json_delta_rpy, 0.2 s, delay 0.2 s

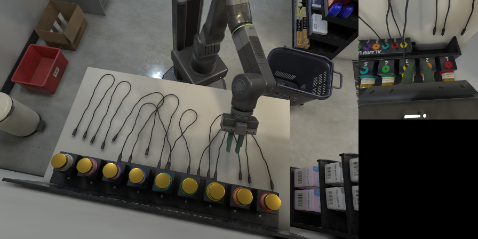R 616 -252 174, 59 -41 -70, 57 82 0, 21. Base. Camera 662 -495 882, -30 17 -94, 47 88 1

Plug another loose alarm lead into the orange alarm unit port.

{"arm": {"position": {"x": 26.8, "y": 7.6, "z": -29.4}, "rotation": {"roll": -0.1, "pitch": 0.0, "yaw": 0.3}}}
